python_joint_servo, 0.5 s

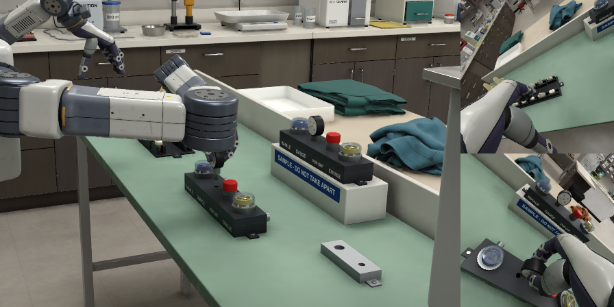R joints 85 44 -85 113 -129 91 -95, 565 -176 119, -1 -1 -100, 95 -31 0, 15, tips 15 31 124, 24 60 125, 7 61 125, -10 42 56, -22 42 51. L joints 81 56 -53 122 68 -100 57, 501 229 258, 0 0 -100, -100 0 0, 96, tips 15 12 123, 21 -106 124, 4 -106 125, -13 -107 122, -28 -104 102. Torso joints 669. Base. Camera -401 -1369 605, 62 73 -30, 77 -64 1
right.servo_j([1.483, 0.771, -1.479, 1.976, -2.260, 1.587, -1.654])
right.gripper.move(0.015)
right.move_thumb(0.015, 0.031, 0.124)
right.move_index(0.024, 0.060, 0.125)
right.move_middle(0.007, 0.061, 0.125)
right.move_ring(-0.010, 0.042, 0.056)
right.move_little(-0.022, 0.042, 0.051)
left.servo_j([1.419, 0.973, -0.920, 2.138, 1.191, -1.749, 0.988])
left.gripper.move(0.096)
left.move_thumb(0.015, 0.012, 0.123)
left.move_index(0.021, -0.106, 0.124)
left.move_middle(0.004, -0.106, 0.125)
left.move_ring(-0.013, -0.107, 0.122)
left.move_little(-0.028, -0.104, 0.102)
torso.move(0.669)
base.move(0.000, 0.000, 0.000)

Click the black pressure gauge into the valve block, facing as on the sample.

right.servo_j([1.462, 0.773, -1.491, 1.975, -2.282, 1.557, -1.656])
right.gripper.move(0.000)
right.move_thumb(0.019, 0.061, 0.111)
right.move_index(0.021, 0.045, 0.119)
right.move_middle(0.005, 0.045, 0.118)
right.move_ring(-0.011, 0.042, 0.056)
right.move_little(-0.021, 0.041, 0.052)
